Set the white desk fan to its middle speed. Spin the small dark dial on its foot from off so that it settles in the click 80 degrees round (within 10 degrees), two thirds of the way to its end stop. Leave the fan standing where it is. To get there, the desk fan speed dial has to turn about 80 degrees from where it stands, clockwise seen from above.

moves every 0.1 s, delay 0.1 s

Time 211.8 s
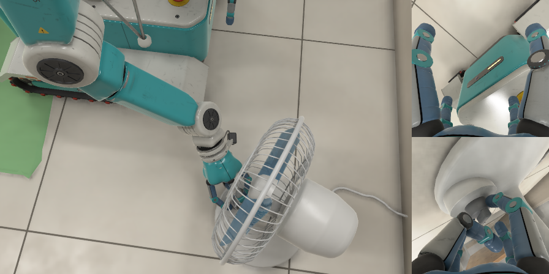C571 R516696280537568437535427441001t500523585i518500624m500538623r480500625e452601318 L514644379500600500488500401126t500573623i573500623m500427623r427500623e530585449

hold
hold
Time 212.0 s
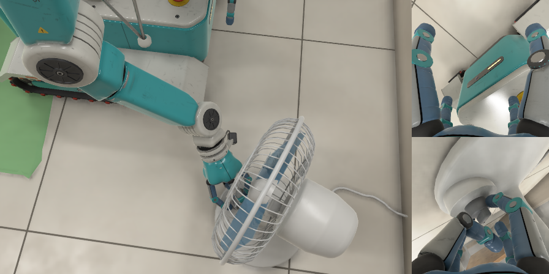C571 R516696280537569438535427441001t500523585i518500624m500538623r480500625e452601318 L514644379500600500488500401126t500573623i573500623m500427623r427500623e530585449

hold
Ri506500500r492500500
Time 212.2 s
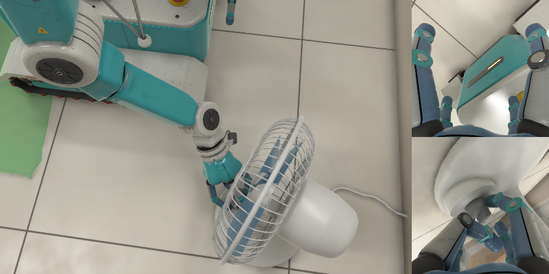C571 R516696280537569438535427441001t500523585i518500624m500538623r480500625e452601318 L514644379500600500488500401126t500573623i573500623m500427623r427500623e530585449

Ri506500499r493500500
Rr494500499
